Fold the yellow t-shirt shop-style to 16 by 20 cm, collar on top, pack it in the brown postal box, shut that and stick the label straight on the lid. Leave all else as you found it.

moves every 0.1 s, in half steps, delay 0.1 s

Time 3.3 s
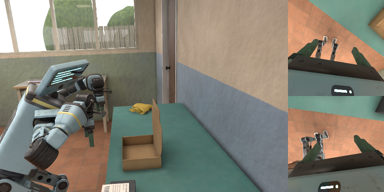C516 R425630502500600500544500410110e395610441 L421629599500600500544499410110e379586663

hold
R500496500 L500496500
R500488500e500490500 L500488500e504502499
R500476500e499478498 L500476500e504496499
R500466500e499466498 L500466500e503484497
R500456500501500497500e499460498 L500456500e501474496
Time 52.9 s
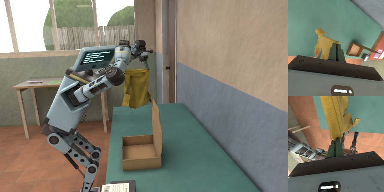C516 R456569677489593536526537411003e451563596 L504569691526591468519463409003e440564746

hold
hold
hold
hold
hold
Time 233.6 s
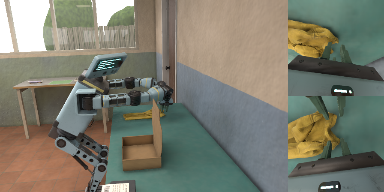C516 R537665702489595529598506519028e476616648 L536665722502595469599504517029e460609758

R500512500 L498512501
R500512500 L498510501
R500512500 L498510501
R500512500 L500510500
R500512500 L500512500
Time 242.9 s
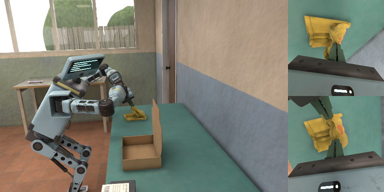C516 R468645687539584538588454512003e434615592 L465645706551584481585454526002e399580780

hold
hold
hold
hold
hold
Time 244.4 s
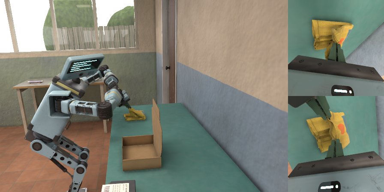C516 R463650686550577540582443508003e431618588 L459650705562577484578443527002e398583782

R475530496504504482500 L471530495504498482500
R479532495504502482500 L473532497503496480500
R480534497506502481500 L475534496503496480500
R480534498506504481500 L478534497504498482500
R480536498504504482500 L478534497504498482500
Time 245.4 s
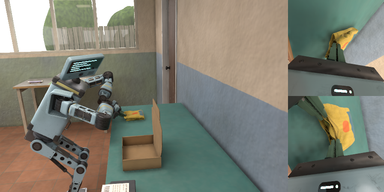C516 R452666684572554543560420499003e427636585 L446666703584554491555420526002e407598776

R498502501501500497500 L498504501
R500500500
L501500502
hold
hold
hold
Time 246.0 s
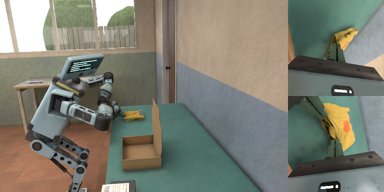C516 R452667685573553543559419499003e426637585 L446667703584553491554420526002e407600775

L502498499
hold
L500500500
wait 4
R493502498 L496504499
R486504496500500500517 L491506499500500500518
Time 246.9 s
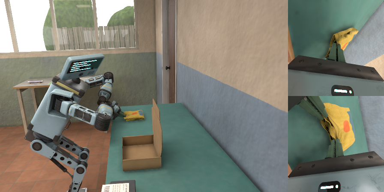C516 R452667684573553543559419499003e426637585 L446667703584553491554420526002e407600775

R489504498
hold
hold
hold
R497498499e504492501 L496498499
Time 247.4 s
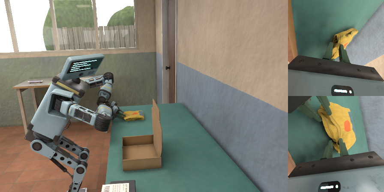C516 R450668684573553543559419499020e426638585 L445668703584553491554420526020e407600775

R494496496 L492496501
R487492492 L485490501
R482486490 L479484501
R476482485 L472482504
R476480485498500501503 L472482504500500500503e497484497
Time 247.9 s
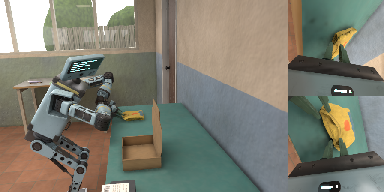C516 R447666682573553543559419499020e426637584 L441665703584553491554420526020e407600775

R486484490498500505500 L484486502499500504500
R498488494496500512508 L496488501500502513505
R503488497494498519500 L505488502498502520500
R504482499493496522507 L507484502498502524507
R505478496490496527500 L504478501497502529500
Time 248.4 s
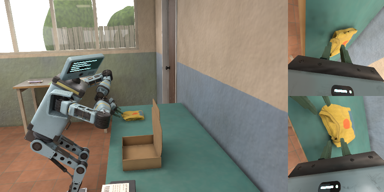C516 R444661680567562541567426502034e427632583 L439661704578562490562426526035e404594778

R506476494490498531506 L504476501498502530506
R509476495490496531500 L507478502497504533500e472460518
R511480496490496531503 L512482504497504533503
R515486495488496532500e506466506 L517486505497504533500
R520492497488496532504 L520492508497504533504
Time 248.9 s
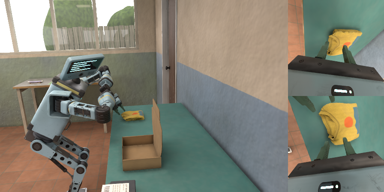C516 R447655679545582536585449511044e428622583 L441656705556582486582448525044e398584783

R525494498490496531500 L522492507497502533500
R525494498489498529500 L522494507497502533500
R524494496488498527500 L520494508498504530500
R520494497492496526504 L518494509497504527504
R516494497494498519500 L513496506497502520500
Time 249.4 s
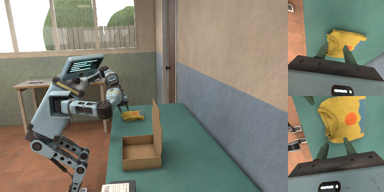C516 R454653678516595527596478518052e431617588 L448653707527595482595478523052e398586784

R510496499494498513500 L510498503499502515500
hold
R502500499499500503500
hold
hold
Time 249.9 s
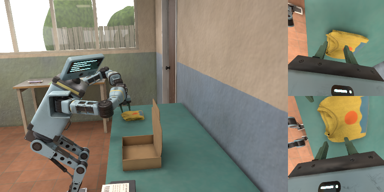C516 R456653677510596524597485519052e432616591 L449653708520596482596484523052e399587783

R497504499502500495500 L497502499502500495500e497488497
R493508498502500489500 L493506498505498490500
R489510498500502483500 L489510498507498485500
R487512498501502478500 L487512498510498482500
R484516497500502475500 L485516499514498478500
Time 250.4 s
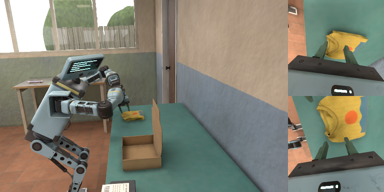C516 R454654677520595525595475519052e431617589 L447655707529595486594475523052e398584782

R483518495500502470500e495500485 L484516497515496476500
R482518496502502470500 L482518496514496474500
R482516496500502470497 L482516498514498474497
R482518496500502470497 L482516498514498474500e516502473
R482516498500502470500 L482516498514498474500e522516473
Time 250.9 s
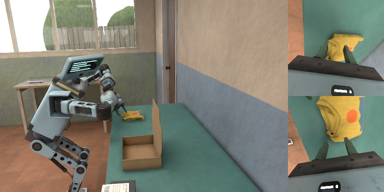C516 R448660676548584525583447517049e430619585 L442659706553585500583448519049e400580775

R486518496503502471500 L484518497514498474500e527524467
R490520497503500471500 L490518497512498473500e525518464
R497522499503500473500 L499520498508498474500e522516467
R505520502505500477500 L505520502507498476500e520518472
R507518502504500482500 L505518502504500482500e515518478
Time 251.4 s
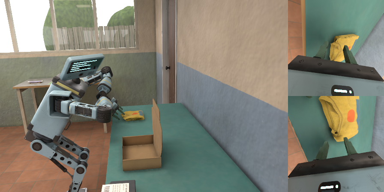C516 R446664675566570527569429515049e429624586 L440664706570570508569429516049e406585768

R504512501502500487500 L504512501504500488500
R503506501 L503506501502500493500
hold
hold
hold
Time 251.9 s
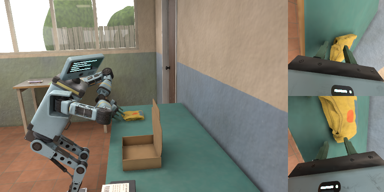C516 R447667676572564528563423514049e429627586 L441666706576564509563423514049e408588765

R504502499499500503500 L504504499499500504500
R506504500500500506500 L508508499501500508500
R511504502 L511506502
R516502503499500503500 L514502504
R520500503 L521502505
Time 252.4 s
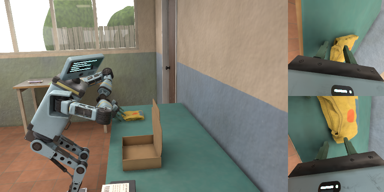C516 R449667676570566528565425514049e429627586 L442667706574567510566426514049e408588765

R521500505500500500500 L523502505
R523500505 L525502504
R523500505 L525502506
R521500505 L521502505
R517500505 L518502504
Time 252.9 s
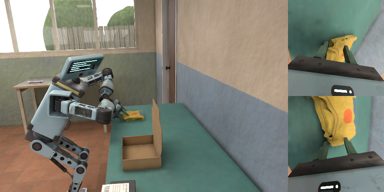C516 R455667677570566528565426514049e429626586 L449667707574567510566426514049e407589767

R511500502 L514502504
R509500501 L510502503
L507502502
hold
hold
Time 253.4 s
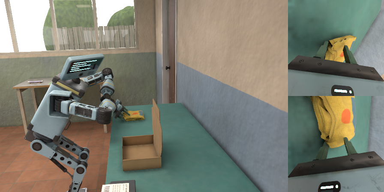C516 R457667678570566528565426514049e429626586 L450667708574567510566426514049e407589768

hold
R501504502498500505500 L504504501496502506497e495492504
R501506502498500511495 L504506501494502513495
R503506501497500516500 L504506501494500519500
R502506499495500521500 L502506499495500523497
R500508500494500525497e505482507 L500508500493500524500
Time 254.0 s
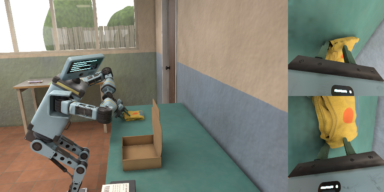C516 R458668678563573526572432516044e429625587 L451668708565575507574434516041e406587770

R501508502495500527495e505482507 L500506500494500525497
R500508500495500527500 L500508500493500528500
R500506500495500527497 L499506498493500528497
R499506503495500527500 L499506498493502528500
R498506501494498525500 L499506498494502525500
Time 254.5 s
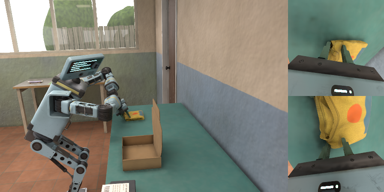C516 R458670678542588521587454518036e431622589 L451670708544590502588456519035e405587773

R500506500495498523500 L500506500495500523500
R500506500497500520500 L500506500495500521500
R500506500497500516500 L500504500495500517500
R500504500496500512500 L500504500498500513500
R500502500498500507500
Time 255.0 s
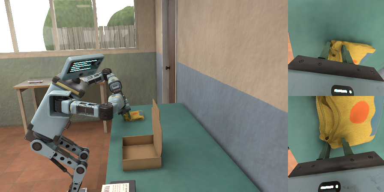C516 R458672678524596517594473521036e432621592 L451672708525597498595476520035e405591774

R500500500
hold
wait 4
R502502499
hold
hold
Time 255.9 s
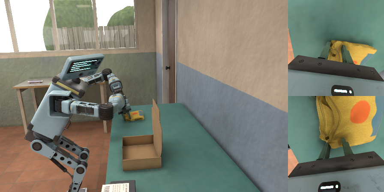C516 R458672678523596518594474521036e432622592 L451672708525597498595476520035e405591774

hold
hold
R500502500499500504500 L500502500499500503500
R498504501497500510500 L498504501499498504500
R498506501496500512500 L499506503499498509500
R500506500496500514500 L500506500498500511500
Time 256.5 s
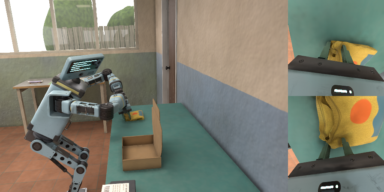C516 R458673678519597516595478521036e432622593 L451672708522597497595479521035e406591774

R500506500498500511500 L500506500499500509500
L500506500499500504500
L500504500
hold
R500504500
hold
R500506500
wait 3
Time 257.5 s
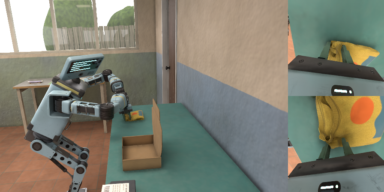C516 R458673678513598515596484521036e432622595 L451673708517598496596484521035e406593774

R500506500500500500497 L500506500
hold
R503504501502502499497 L503506501500500500495
R504506501501502497500
R506506500501500496496 L505506502501500497490
R506506500501500496500 L505506502501500496496
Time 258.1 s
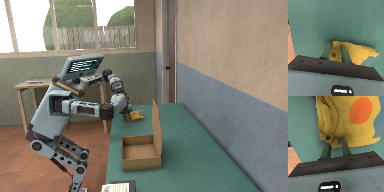C516 R458673678514598516596483520030e432622595 L452673708518598497596483521030e406593774

R507504502501500496495 L504506501502500495497
R509504501502500493500 L507506502502500495500
R507506502502500493496 L507506502502500493496
R506506500501500491500 L507504502501500491500
R506506500501500491495 L505504502501500491495
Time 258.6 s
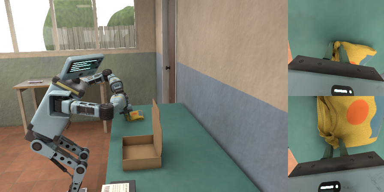C516 R459673678519597517595477520019e432622594 L453673708524597498595477521019e406592774

R509506501503500490500 L508506504503500490500
R506504500502500489496 L507506502503500490496
R506506500502500489500 L507506502502500489500
R504506501501500491496 L505504502501500491496
R504506501500502494500 L503506503502500495500
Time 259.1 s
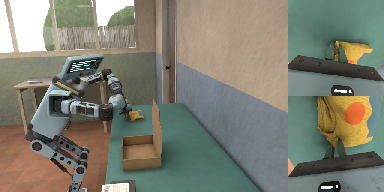C516 R460673679529594519592468520009e432623592 L454673709533594500592467520008e405591774

R504506499501502496495 L503506501501500497500
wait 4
L503508501
R504506499
L501506502
hold
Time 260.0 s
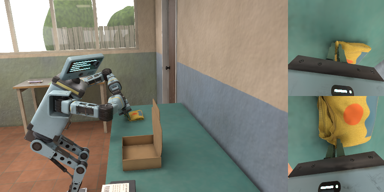C516 R461673679531593520592465519007e431623592 L454673709535594500592466520008e405591774

hold
hold
L503508501
hold
hold
L503506501
hold
R502508499
hold
R502506499
hold
L501508502
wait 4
L501506502
hold
L503508501
hold
L501506502
hold
hold
L503508501
hold
R504508499
L501506502
hold
R502506499
L503508501
hold
hold
L501506502
hold
hold
L503508501
hold
hold
L501506502
hold
hold
L503508501
hold
hold
L501506502
hold
hold
L502500499500500500500
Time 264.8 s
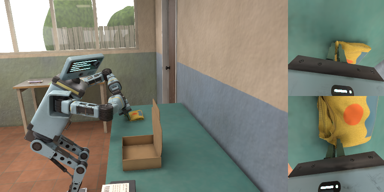C516 R461673679531593520592465519007e432623592 L454673709535594500592465520008e405591774

hold
hold
L501504502
L500500500
hold
L502502499
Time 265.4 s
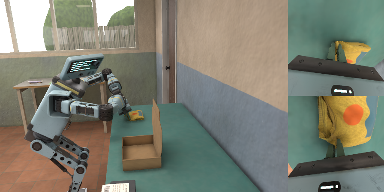C516 R461673679531593520592465519007e432623592 L454672709535594500592465520008e405590774

hold
hold
hold
L502502499500500500504
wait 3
L501500502500500500494
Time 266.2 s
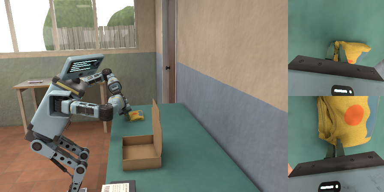C516 R461673679531593520592465519007e432623592 L454672708535593500592465520012e405591774

L501500502500500500494
L500502500
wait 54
R504500499499500503500 L503500501501500502500
R506492498498500505500 L503496503502498506500
R506482500498500505500 L506486504500498506500
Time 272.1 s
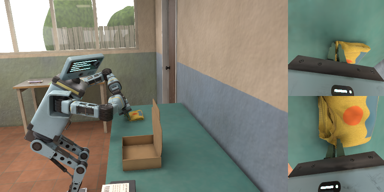C516 R461672679530593519592466520007e432622592 L454672709535594500592466520007e405590773

R507474502498498505500 L507476502498500507500
R510468503498498507500 L510468503499500509500
R510464503499500509500 L511464502499500509500
R511464502498500507500 L511466500498500507500
R510470503498500505500 L509470501498500505500
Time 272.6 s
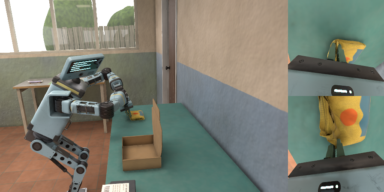C516 R463665679524595518594472521006e433619594 L456665710528596500594472521006e405589774

R507476502499500504500 L507478502499500504500
R507482502499500504500 L505486502
L504492499501500502500
L502498499
hold
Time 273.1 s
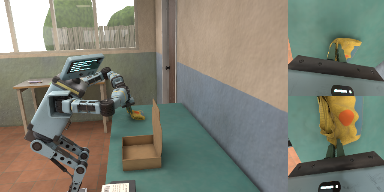C516 R465660680520597516595476521006e433616597 L458660710525597499595476521006e404587774

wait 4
L498502501
hold
hold
hold
R498492501 L500490500499500503500
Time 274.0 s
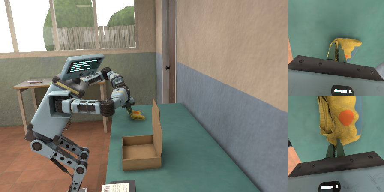C516 R465660680520597516595476521006e433616597 L458660710525597499595476521006e404587774

R496482499501500502500 L497480499
R496470499502500506500 L496470499501500504500
R496462499502500506500 L495464498502500506500
R491456499502498506500 L494456496500500506500e492474494
R489454498502498506500 L490454497500500506500
